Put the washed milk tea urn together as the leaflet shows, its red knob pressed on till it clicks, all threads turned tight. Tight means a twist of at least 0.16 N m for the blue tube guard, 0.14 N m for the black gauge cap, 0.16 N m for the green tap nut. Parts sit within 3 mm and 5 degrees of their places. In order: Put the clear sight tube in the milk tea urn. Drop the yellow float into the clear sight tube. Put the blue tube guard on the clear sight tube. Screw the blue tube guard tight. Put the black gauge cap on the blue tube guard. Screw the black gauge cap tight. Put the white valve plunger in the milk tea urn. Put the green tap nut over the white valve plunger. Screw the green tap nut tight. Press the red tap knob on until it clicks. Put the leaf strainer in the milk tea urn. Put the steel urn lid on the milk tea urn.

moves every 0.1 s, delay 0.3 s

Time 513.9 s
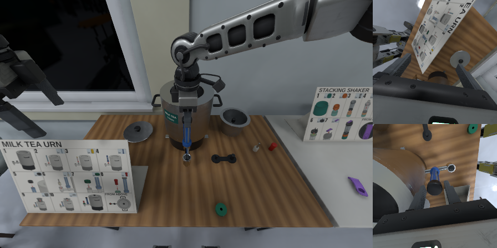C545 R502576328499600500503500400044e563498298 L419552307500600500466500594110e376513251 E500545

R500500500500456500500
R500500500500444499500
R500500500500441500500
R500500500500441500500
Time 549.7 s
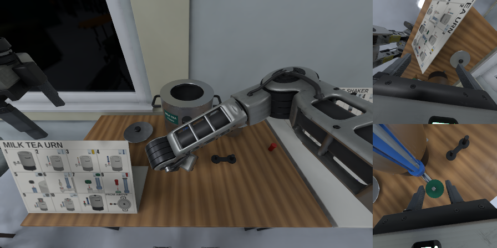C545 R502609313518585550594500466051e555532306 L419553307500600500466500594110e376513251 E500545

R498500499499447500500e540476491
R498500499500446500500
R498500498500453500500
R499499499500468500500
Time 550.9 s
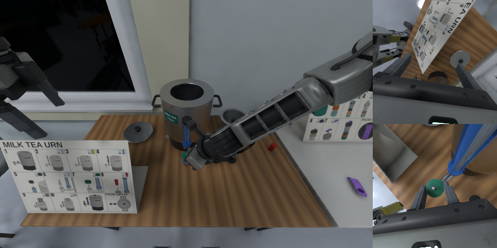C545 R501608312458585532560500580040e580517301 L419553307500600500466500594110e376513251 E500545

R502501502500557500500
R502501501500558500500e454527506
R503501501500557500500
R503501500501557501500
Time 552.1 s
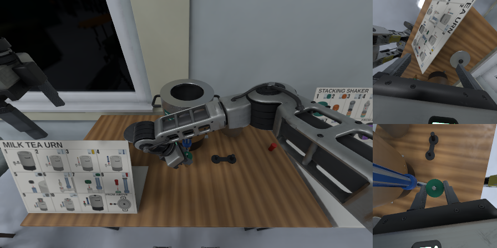C545 R503609312549585520539500408048e545542304 L419553307500600500466500594110e376513251 E500545

R499500500500491500500
R499500501500471500500
R499499502500454500500
R499499502500447500500
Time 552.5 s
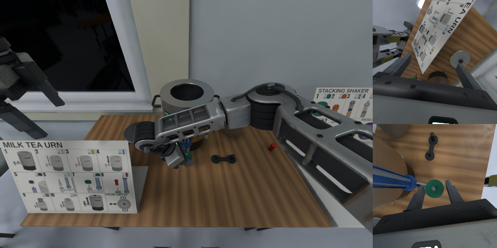C545 R503609312547585523544500410051e546541304 L419553307500600500466500594110e376513251 E500545

R498500501500446500500
R498500501500447500500e531475501
R498500501499447500500
R497500500499447500500e539476495
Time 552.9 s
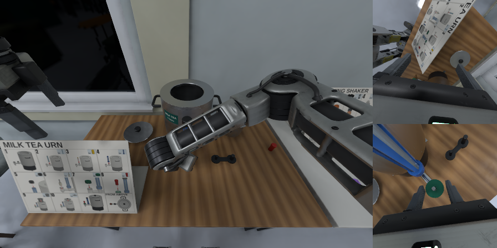C545 R502609313519585550594500465051e555534306 L419553307500600500466500594110e376513251 E500545

R498501499500447500500
R498500499500446500500e537474489
R498500498499452500500
R499499499499467500500e517485492
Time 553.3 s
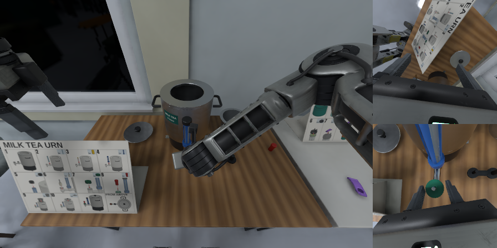C545 R501609313478585548590500543051e572523304 L419553307500600500466500594110e376513251 E500545

R499499500500482500477
R499500500500492501500
hold
hold
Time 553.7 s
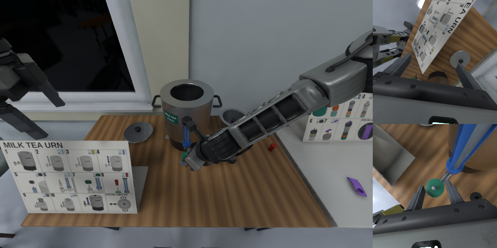C545 R501609312457585531558500581051e579516301 L419553307500600500466500594110e376513251 E500545

R500501500500509500500
R501501501500530500500e495524506
R501501502499548500500
R502501502499555500500e466531512
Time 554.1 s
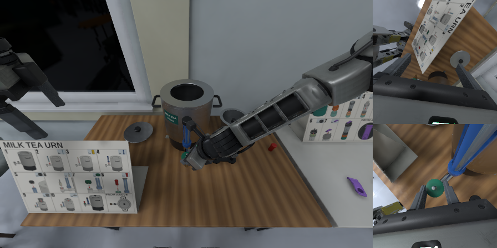C545 R501609312457585531559500581040e581517301 L419553307500600500466500594110e376513251 E500545

R502501502500557500500
R502501501501558501500e454529506
R503501501501557501500
R503501500501557501500e464525499
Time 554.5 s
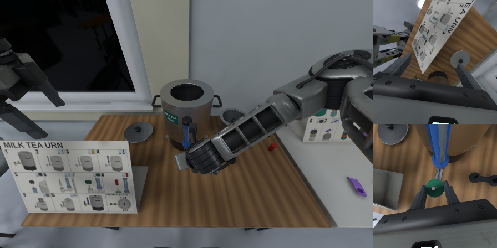C545 R501609313486585550596500528040e573527304 L419553307500600500466500594110e376514251 E500545

R502501500501557500500
R503501499500557500500e471515496
R502501498501550501500e477501497
R501500499501529500500
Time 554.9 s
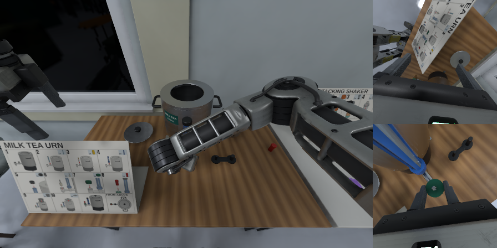C545 R502609313529585544583500445040e555539306 L419553307500600500466500594110e376513251 E500545

hold
R501500500
hold
R501500500500500500511
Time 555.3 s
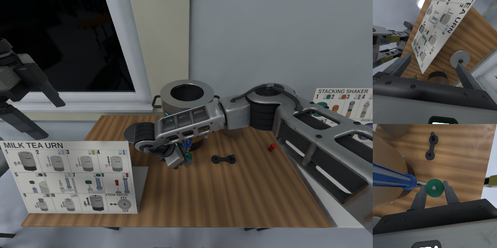C545 R503609312549585521540500408040e545542304 L419553307500600500466500594110e376514251 E500545

hold
hold
hold
R499500500501493500500
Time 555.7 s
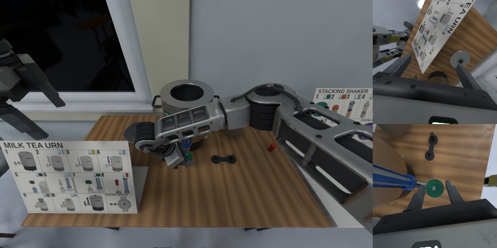C545 R503609312549585520540499408051e545542304 L419553307500600500466500594110e376514251 E500545

R499500501500473500500
R499500502500455500500
R499500502500447500500e520478504
R498500501500446500500
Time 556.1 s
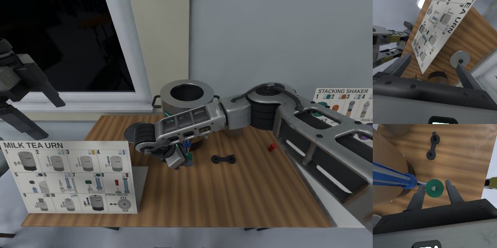C545 R503609312544585529555500417051e547541305 L419553307500600500466500594110e376514251 E500545

R498500501500447500500
R498500501499447500500e537475499
R498500500499447500500
R498500499500447500500e540476492
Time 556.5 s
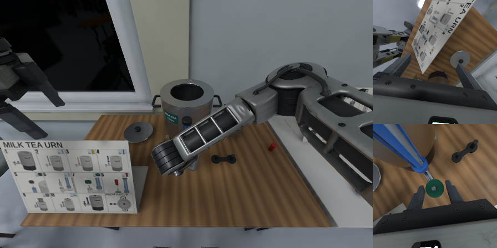C545 R502609313509585552598500482051e558531306 L419553307500600500466500594110e376513251 E500545

R498501498500447500500
R498499498499451500500e528474489
R499499499499465500500e517482492
R499500500500480500477
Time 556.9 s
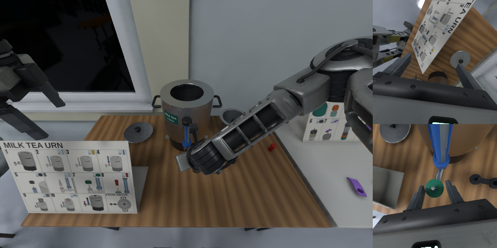C545 R501609312469585543581499559051e575520303 L419553307500600500466500594110e376513251 E500545

R499500500500492500500
hold
R499499501500500501500
R499499501500507501500
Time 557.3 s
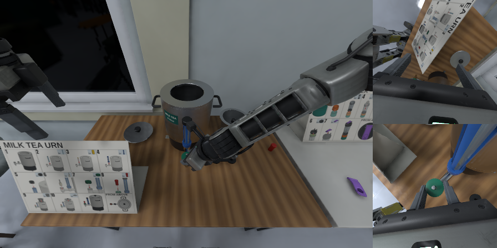C545 R501609312456585529555500583040e579515301 L419553307500600500466500594110e376513251 E500545

R500500501500527500500
R500500502500546500500e484533510
R501500502500555501500e466529512
R502500502500557501500
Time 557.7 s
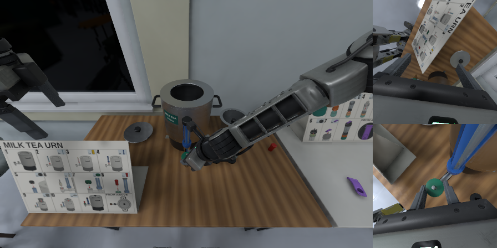C545 R501609312462585536569499573040e579520302 L419553307500600500466500594110e375513251 E500545

R502500502500558501500e456529506
R502500502501558501500
R503499501501557501500
R503499501501557500500e469523497
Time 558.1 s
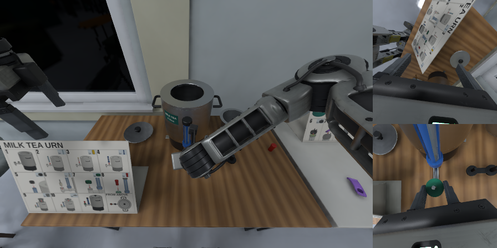C545 R502610312502585552600499498040e563533306 L419553307500600500466500594110e376513251 E500545

R503499500501557500500e470514496
R503499499502552500500e478504497
R502499499502532500500
R502499500501511500511
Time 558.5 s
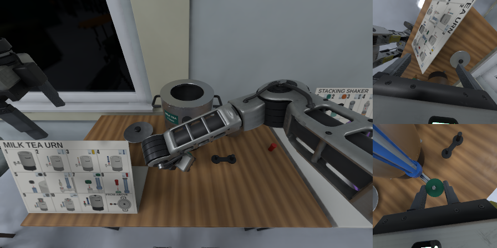C545 R502609312541585533564499423040e549542305 L419553307500600500466500594110e376513251 E500545

hold
hold
hold
R500500500500495500500
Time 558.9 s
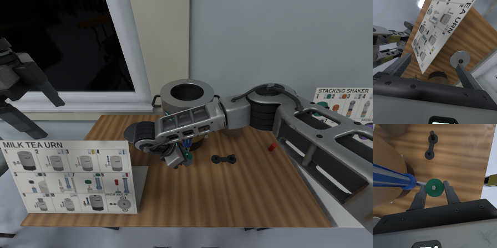C545 R503609312548585520540500408051e546542304 L419553307500600500466500594110e376513251 E500545

R499500501500476500500
R499500502501456500500
R499500502500448500500
R498500501500447500500
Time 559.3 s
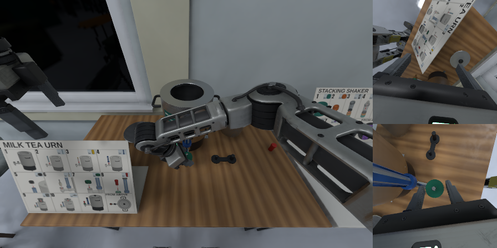C545 R503609312546585524547500412051e546542304 L419553307500600500466500594110e376513251 E500545

R498500501500447500500e529477501
R498500500500447500500
R498500500500447500500e540476496
R498501499500446499500
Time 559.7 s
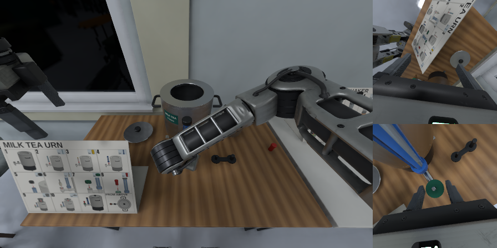C545 R502609313510585552598500480051e558532306 L419553307500600500466500594110e376513251 E500545

R497500499499446499500e538473490
R498500498499450500500
R499499499500464501500
R499500499500479501476e511492495
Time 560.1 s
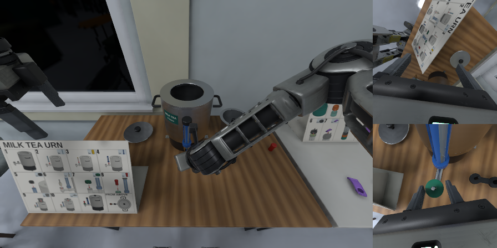C545 R501609312470585543582499557051e575521303 L419553307500600500466500594110e376513251 E500545

R499500500500491500500
hold
hold
R500500500499505500500
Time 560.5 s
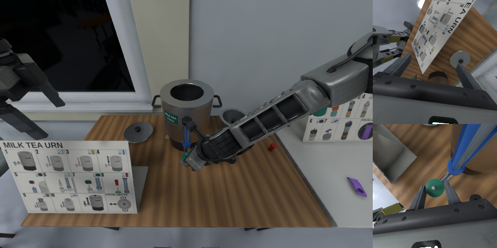C545 R501609312456585530556500583040e580516301 L419553307500600500466500594110e376513251 E500545

R500500501499525500500
R501501502500545500500e485531510
R501500502500554500500
R502500502500556500500e457530510
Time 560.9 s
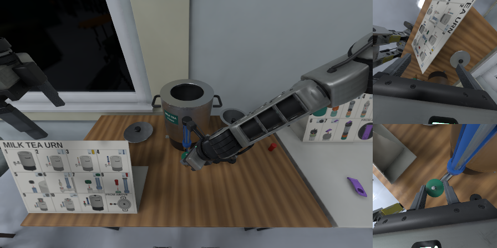C545 R501609312461585536568500573040e580520301 L419553307500600500466500594110e376513251 E500545

R502500502500557501500
R502500501501557501500e458526503
R503500501501557501500
R503500500501557501500
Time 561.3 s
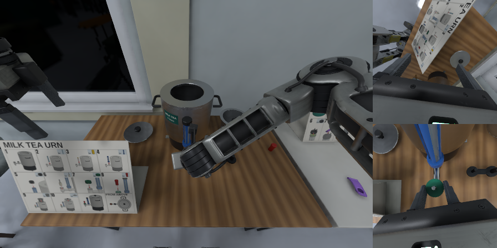C545 R502609313501585552600499500040e564533306 L419553307500600500466500594110e376513251 E500545

R503500499501557500500e471516496
R502500499501553500500e474501497
R502500499501533500500
R501500500501512500500e496495500
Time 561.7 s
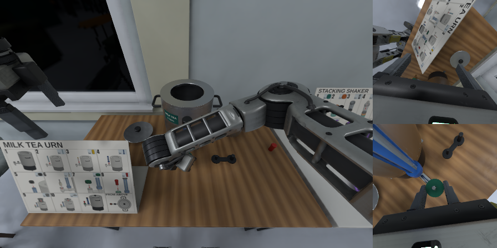C545 R503609312540585533565499424040e549543305 L419553307500600500466500594110e376513251 E500545

hold
R501500500
R500500500500500500500
hold
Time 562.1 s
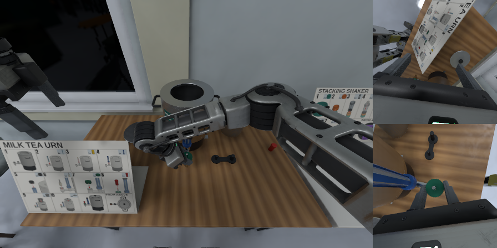C545 R503609312548585520539499408040e545541304 L419553307500600500466500594110e376513251 E500545

hold
hold
R500500500500500500511
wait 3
R500500500500498500500
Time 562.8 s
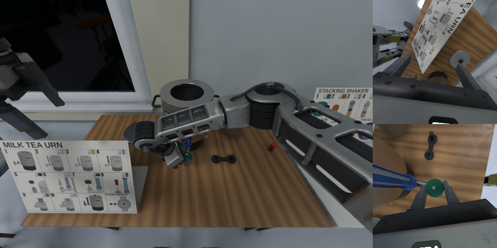C545 R503609312549585520539499408051e545542304 L419553307500600500466500594110e376513251 E500545

R500500501501481500500
R500500502501460500500
R499500502500449500500
R499500501500446500500
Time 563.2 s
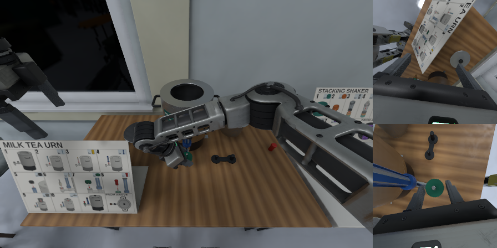C545 R503609312546585526549500413051e546540305 L419553307500600500466500594110e376513251 E500545

R498500501500446500500
R498500500500447500500e534476500
R498500500499447500500
R498500500499447500500e540475493
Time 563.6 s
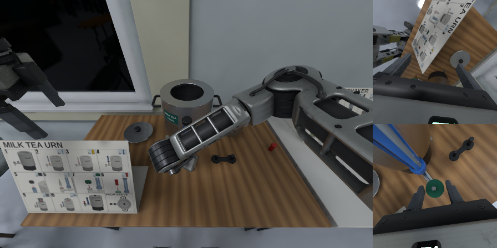C545 R502609313513585551597500474051e556532306 L419553307500600500466500594110e376513251 E500545

R498500499500447500500
R498500498500448500500e532473489
R498499498500459500500e521479491
R499499499500474500476e513490494
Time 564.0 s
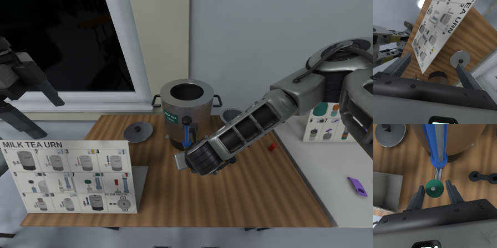C545 R501609313473585545585500552051e573521303 L419552307500600500466500594110e376513251 E500545

R499500500499488500500
R499500500499496500500
hold
R499500500500501501500
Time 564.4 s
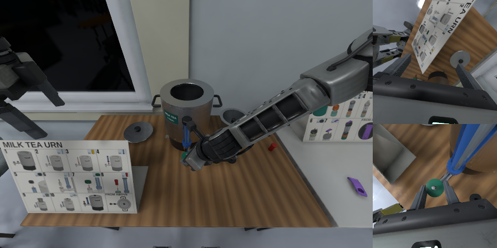C545 R501609312456585530556500583040e579515301 L419553307500600500466500594110e376513251 E500545

R499500500500515501500e508525502
R500500501499533500500
R501500502499543500500
R501500502500546501500e472526510
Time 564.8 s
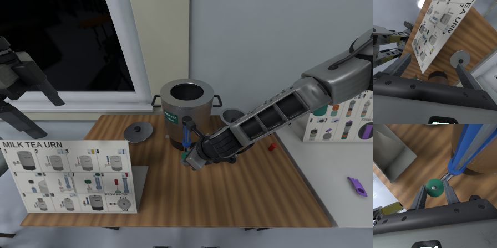C545 R501609312459585533562499578040e581519301 L419552307500600500466500594110e376513251 E500545

R501500502500546501500
R501500501500545501500
R502500501501545501500e464516504
R502500501501546501500
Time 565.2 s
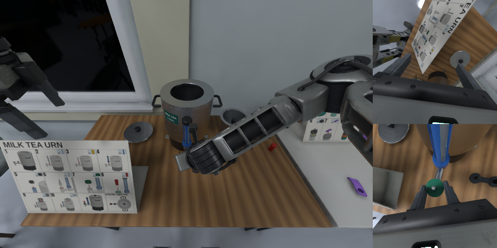C545 R502609313488585551597499523040e570532305 L419553307500600500466500594110e376513251 E500545

R502500500501546501500e469516499
R502500500501546500500
R502500500501543500500
R502500500501539501500e482509497
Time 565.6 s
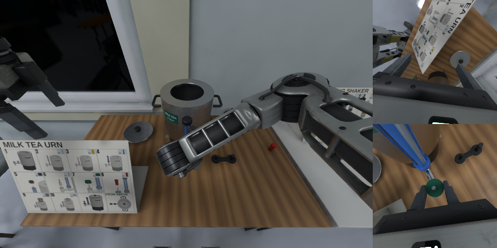C545 R502609312523585547590500457040e555539306 L419553307500600500466500594110e376513251 E500545

R501500498500534501500e485496499
R501500499500527500500e487495499
R502500500500517499500
hold
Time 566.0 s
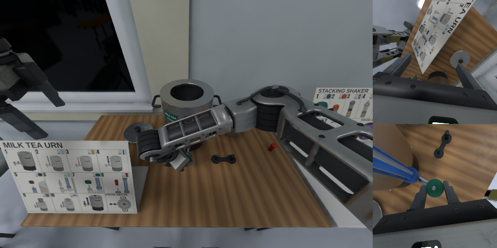C545 R503609312544585528553500415040e547543305 L419553307500600500466500594110e376513251 E500545

hold
hold
R501500500500502500513
hold
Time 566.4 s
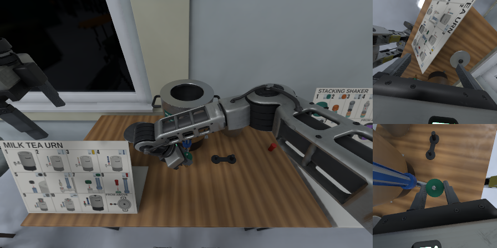C545 R503610312548585522542500409040e545542304 L419553307500600500466500594110e376513251 E500545

hold
hold
R501497500e500494501
R503487500e501483502
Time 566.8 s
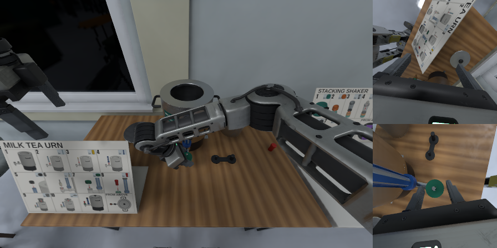C545 R503610312548585521540500409053e545543304 L419553307500600500466500594110e376513251 E500545

R513482500500500500493e510472504
R533488501e526470505
R552497503500499500500e546477503
R561500505
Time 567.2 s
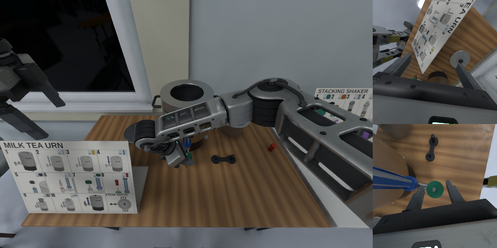C545 R505605312548585521540500409046e547536305 L419553307500600500466500594110e376514251 E500545

R564502506500499500500
R564503508500499500500
R564505510e559497483
R563507512500499499500e558500478
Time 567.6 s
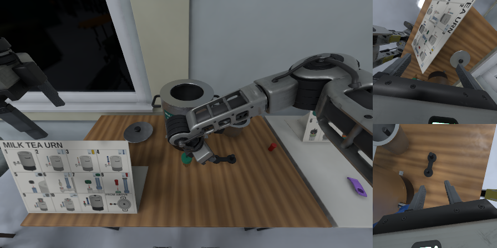C545 R530604314548585522542500409046e570528305 L419553307500600500466500594110e376513251 E500545

R563509513500498499500e553498474
R562510515e550502470
R561510518500499500500e546508467
R561513519500499500500e542511465
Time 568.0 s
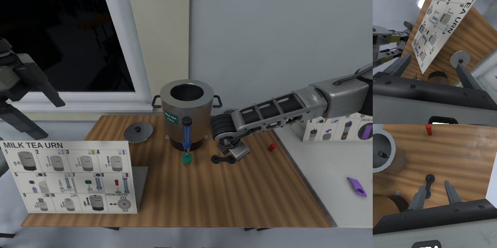C545 R555607318548585523543500410046e589527298 L419553307500600500466500594110e375513251 E500545

R560514521500498500500
R558516523
R556518526
R555520528501499500500
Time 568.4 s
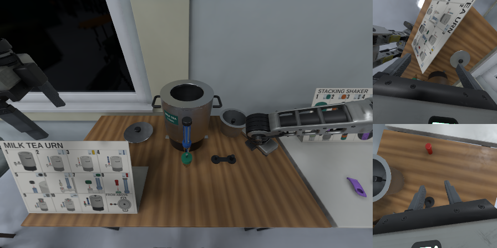C545 R585613327547585524545500411046e612531281 L419553307500600500466500594110e375514251 E500545

R551520529501498500500e504513494
R542520527e498514502
R531518522
R517515516
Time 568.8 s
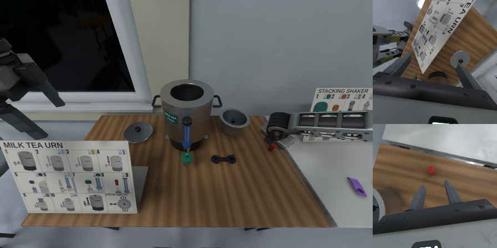C545 R609621339546585525547500412046e617535275 L419553307500600500466500594110e376513251 E500545

R507512509
R501506504
hold
R499500501
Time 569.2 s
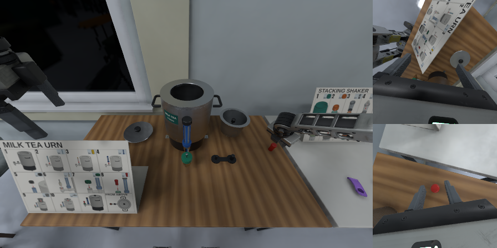C545 R619628346546585525547500412046e615539278 L419553307500600500466500594110e376513251 E500545

hold
R499503501
R498510501500499500500
R498517501500498500500
R499520500
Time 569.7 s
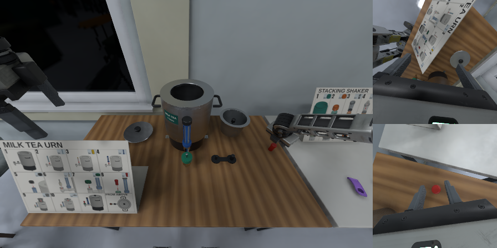C545 R619629346546585525547501412046e614539278 L419553307500600500466500594110e376513251 E500545

R499518500
R499514500
R499510500
R500505500
